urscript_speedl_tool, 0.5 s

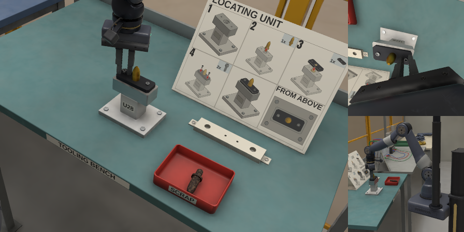R -48 585 812, 0 100 0, -100 0 5, 15. Base. Camera 723, 9 67 74, 99 -13 0

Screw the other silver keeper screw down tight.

speedl(in_tool([-0.001, 0.000, -0.001, 0.01, -0.01, -2.24]), a=5)
rq_move(219)
set_base([0.000, 0.000, 0.000])
